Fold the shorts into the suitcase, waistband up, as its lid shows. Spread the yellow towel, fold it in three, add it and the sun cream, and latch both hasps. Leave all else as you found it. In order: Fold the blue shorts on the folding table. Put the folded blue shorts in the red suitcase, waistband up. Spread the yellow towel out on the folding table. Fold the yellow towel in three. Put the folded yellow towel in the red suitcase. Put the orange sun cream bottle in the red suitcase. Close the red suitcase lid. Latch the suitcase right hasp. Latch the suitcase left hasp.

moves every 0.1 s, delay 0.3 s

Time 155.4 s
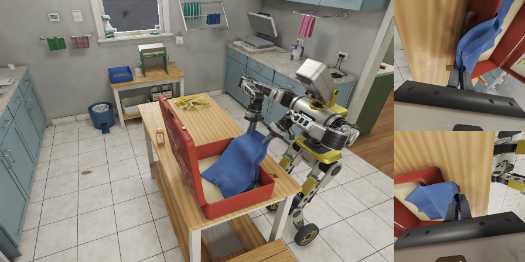C534 R577703550491596474590519538007e578660636 L588703523442581498424444468006e641648456

R486485491501498498500 L487485492505499490500
R484485490 L486485491505499490500
R482485489500499499500e498492486 L484485490504498491500
R481486488501498499500e498491484 L482486489504498491500
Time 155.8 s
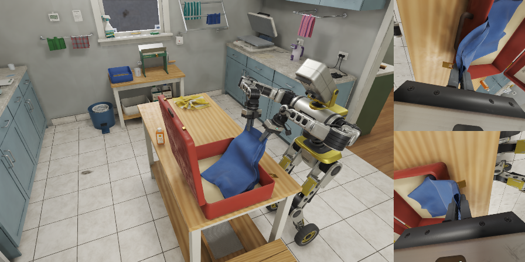C534 R571696546495597475590515541007e576657631 L582696520455589503417459462006e642648455

R479487488501498499500 L481487488504498492500
R476487485502498499500 L479487485504498492500
R474488483502498499500 L477488484504498493500e491499510
R473489482502498500500 L475489483504498494500e491499511
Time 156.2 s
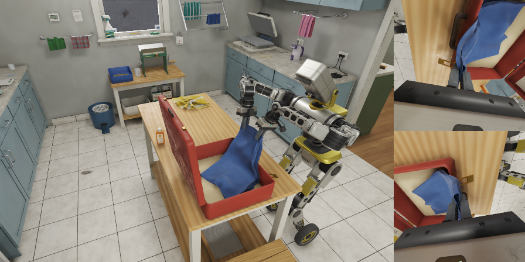C534 R562690541497597476589513543007e575654623 L575690515467594508413473458006e640649457

R473491482502498500500 L474490483504498496500e490501512
R474495482501499501500 L475495483503498498500
R474500483500499502500 L476499483501498500500
R474506483499499503500 L476505483499498501500
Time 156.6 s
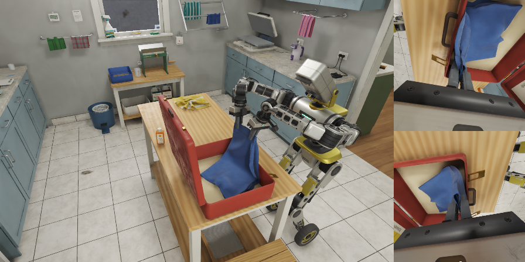C534 R551685533500598479588510547007e574652610 L564685508476596513412485454006e635649462

R475511483499499505500 L476510484499498503500
R476514484498499507500 L477514484499498504500
R477516484497499507500e500505489 L479515484498499505500
R478517485496499507500 L480516486498499505500
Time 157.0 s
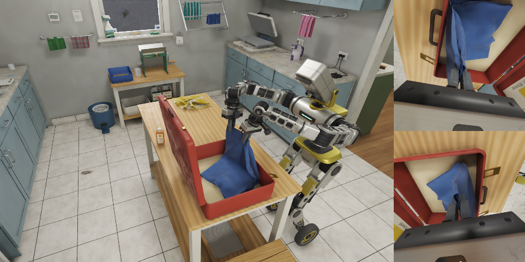C534 R539687526496598479587514548007e574653599 L553687501475596513414484452006e631652466

R480516486496499507500 L481516486498498505500
R481517487497499507500 L482517487498498506500
R482516487497499507500 L483516488498499506500
R483517488496499507500 L485516488497499506500e499506499
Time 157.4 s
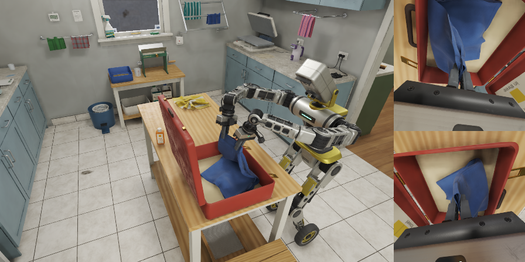C534 R530694519487596474584525549007e573657594 L544694494468594509416476451006e629657467

R484517489496499507500 L486517490497499506500
R486517490497499507500 L487516491498499506500
R487517490497499507500 L487517490498498506500
R488517491497499506500 L488517491497499505500
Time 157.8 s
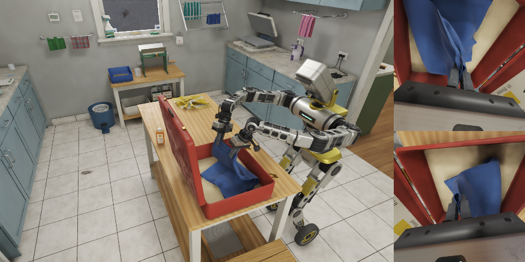C534 R523701514479593469580535548007e573660591 L538701489461592505419468451006e628659467

R489516492497500505500 L489516493497500504500
R490516493498500505500 L491515494498500504500
R491516494498500504500 L492515493498499504500
R492515494498501504500 L492515493498499503500
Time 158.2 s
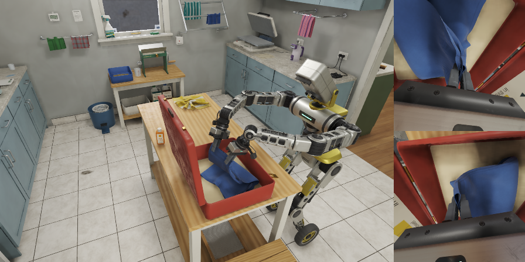C534 R517709509470588464576545548007e572667589 L532710485453588501422459452006e627665467

R492514495498501504500e500505497 L492514495498500503500
R493514496498500503500 L493513496498500503500
R494513496499500503500 L494513496499500503500
R495512497499500503500 L495512497
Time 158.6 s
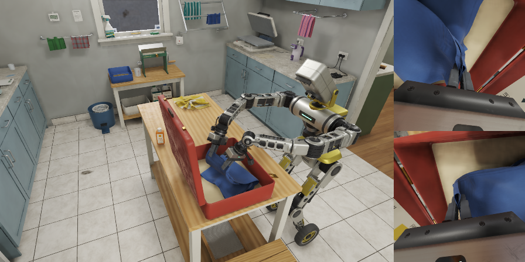C534 R513716507464585462573551546007e572670588 L528716482449586498425454453006e627669467

R496511497499500502500 L496511497499500502500
R496510498499501502500 L496510498
R497509498 L497509498499500501500
R498506499500500501500 L498505499
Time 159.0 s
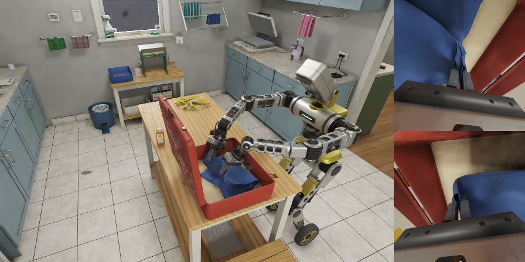C534 R511721505461583460571554545007e573673587 L526721481447585497426452453006e626672468

L499502500500500501500
L500500500
hold
hold
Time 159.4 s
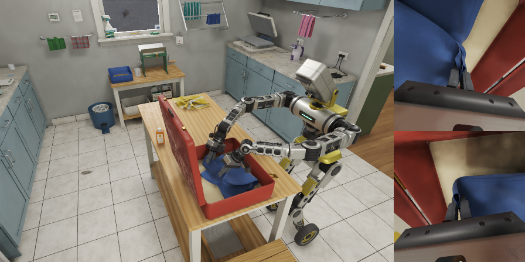C534 R510725505460582460570556544007e573675586 L525724480445584496427450454006e626674468

hold
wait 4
R497499497499500502513 L497499498499500502514
R493499495498500504538 L493498495497500504539
R489497492496500506500 L489497492496500505500
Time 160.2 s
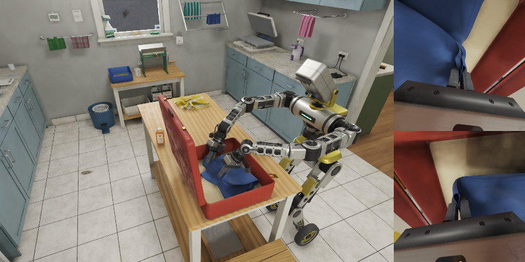C534 R510724505460582460570556544007e573675586 L525724480445584496427450454006e626674468

R486494491495500507540 L486495491496500507522e496498505
R483494490495500508540 L484494490495500509500
R483494489494500509540 L483493489494500510504
R485495490494500509536 L484496490495500509500
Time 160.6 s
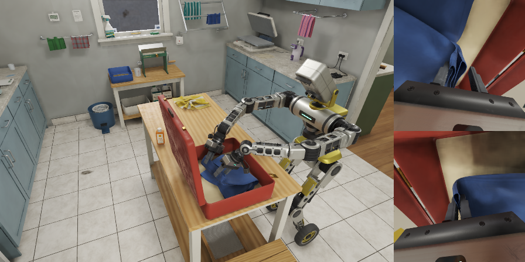C534 R505723502453577456565564541007e573676584 L520723477439579492431442457067e625674469

R487495493495500508500 L487496492495500507500
R492491495497500506500 L492491496496500505500
R498485498498500503500 L497484499498500503500
R506475503499502501500 L505475503499501502500
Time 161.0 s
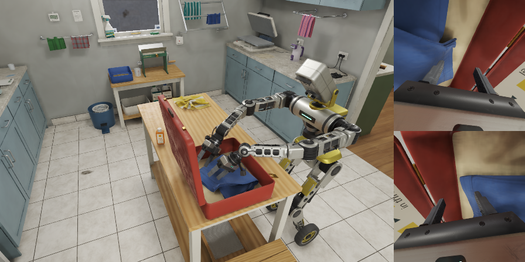C534 R499721498445567451557573536070e574678581 L514721473430570487438431461071e624675471

R513469510500503500500e494473523 L512469505500502501500
R520466518501503499500e493469530 L523466504500503500500
R524467525502503496500 L532466503500504499500e524472470
R528469529502503495500 L538469504501504499500
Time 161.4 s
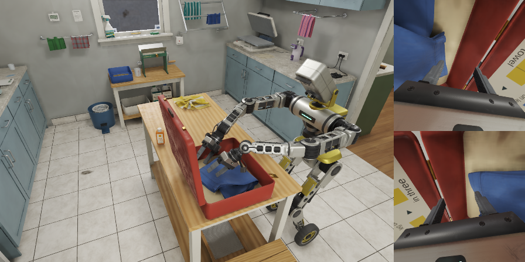C534 R500711499441564450555577533070e573672586 L515711474427567486441428464071e626670467

R531471531502503496500 L540472505502503498500
R533474533503503496500 L542475507501503497500
R535477534503503495500 L543477509501504497500
R536480534502504495500e507483534 L544480508502504497500e530485481
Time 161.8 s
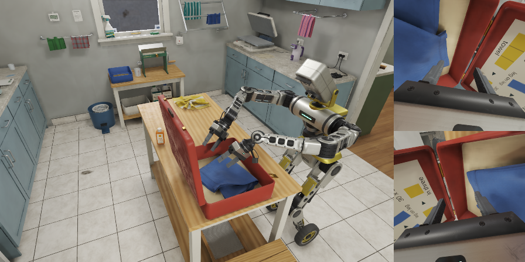C534 R512697511442568455560573532070e572660603 L531697476427568490438429467071e638659454

R537483534502504495500e509484533 L543483507502503496500
R536486533503503495500e509488530 L542486505502503495500
R531489529502502495500e508493525 L537489504502503495500
R519494517501501497500e505496515 L522495502
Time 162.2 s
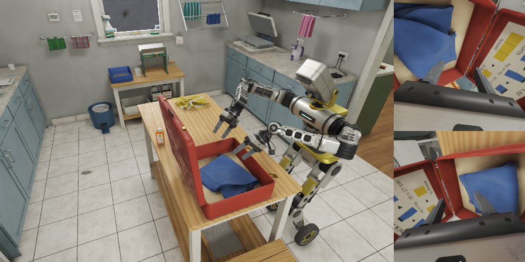C534 R528688526444573460567568531070e575653618 L550687479429571495434432469071e651652446

L507499501
R500501500501500499500
R500501500
R500500499501499500505
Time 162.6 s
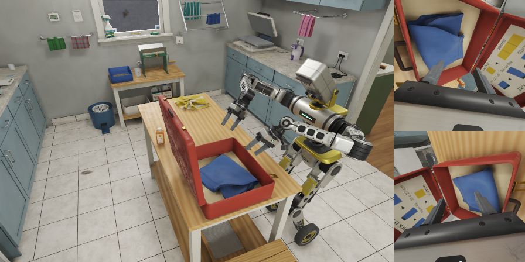C534 R537684534446575462570565530070e577651626 L561684480432574498430435469071e658651442

R499503493504494502500
R497507487508487505504
R496510483512482507500
R495512480513479507504
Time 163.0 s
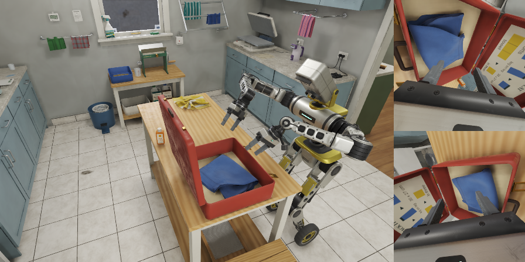C534 R537685533447576463568564535075e577651624 L560684480432574498430435469071e658651442

R495514478515477508500
R494517477516475509504
R494518476517473510500
R493520476517472510505e498503474
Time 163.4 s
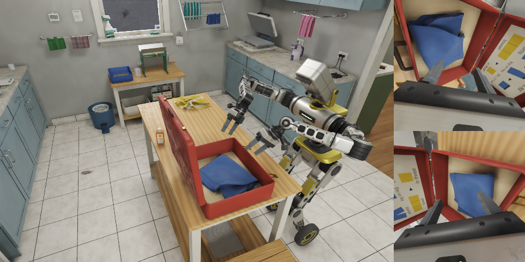C534 R535690524450578463545560566083e574652616 L560684480432574498430435469071e658651442

R493522475518471510500
R492524475518471510504
R492526476517472510500
R492527476516474510504
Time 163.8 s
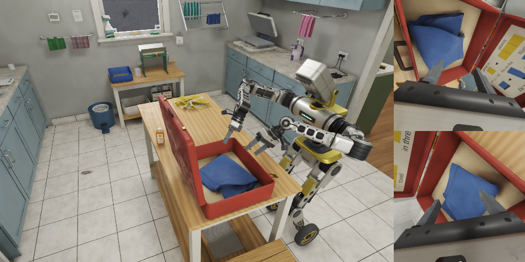C534 R532699513454581463503543590092e573654604 L560684480432574498430435469071e658651442

R491529475515476509500
R490531476514478508500
R491531479512480507500
R493529483509484506500
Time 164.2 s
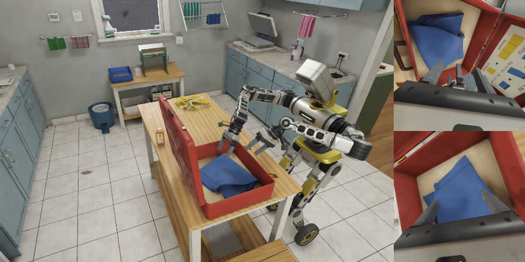C534 R528712502457584466462517591100e573661589 L560684480432574498430435469071e658651442

R496526490505491504500e504512484
R497522495
R498518498
R499517499
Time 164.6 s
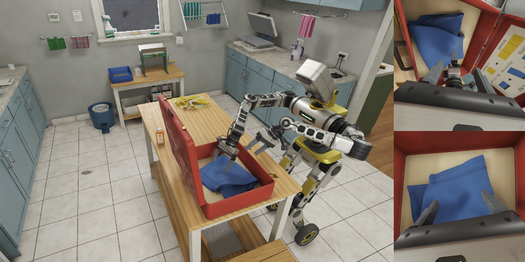C534 R525725495458585469441500581100e576668578 L560684480432574498430435469071e658651442

R499513499
R500510499
R500506500
hold
